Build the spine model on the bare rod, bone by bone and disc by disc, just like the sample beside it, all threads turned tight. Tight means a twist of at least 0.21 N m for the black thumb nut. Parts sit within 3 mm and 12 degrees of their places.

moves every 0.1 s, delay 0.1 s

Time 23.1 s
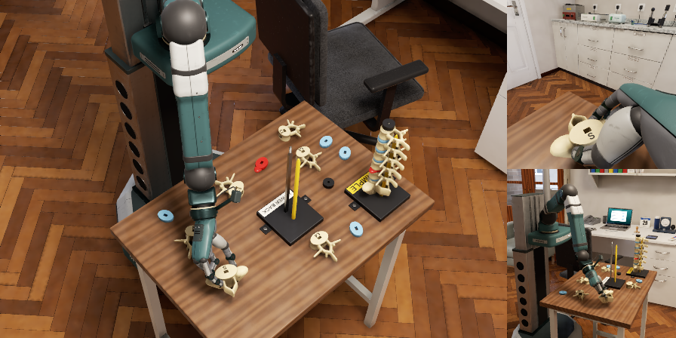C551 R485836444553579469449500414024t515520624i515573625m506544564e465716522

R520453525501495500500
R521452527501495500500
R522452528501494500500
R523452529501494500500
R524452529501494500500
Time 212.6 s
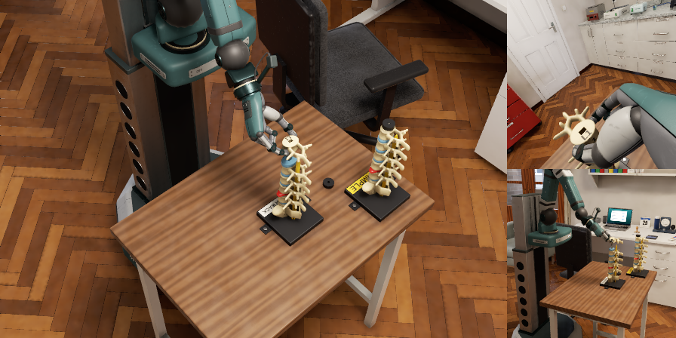C551 R520783497578560480463519409020t515522624i515569625m507545563e463678580

R500501500500500501500
R500503500501498503500
R501504499502496508500
R502503498504493512500
R502503498505492514500
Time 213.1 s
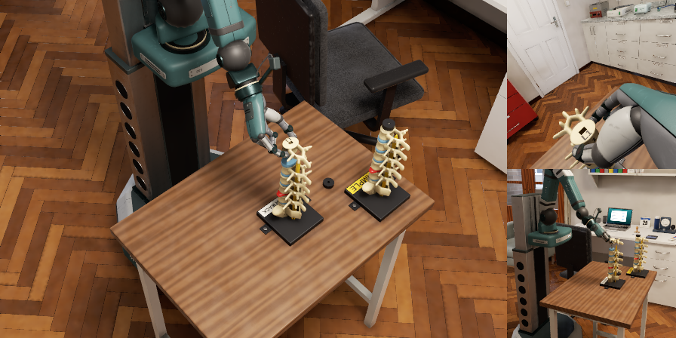C551 R521785496574566485465518408020t515522624i515569625m507545563e463678579

R501504499505492513500
R501508499504494509500
R500511500502497504500
R500513500
R500512500
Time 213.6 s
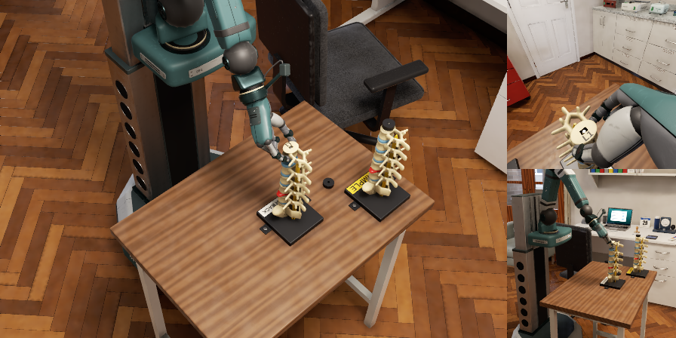C551 R521790496563577497472519406020t515522624i515569625m507545563e465679576

R499509499
R499505499
hold
R499501500
Rt499520495i503483496
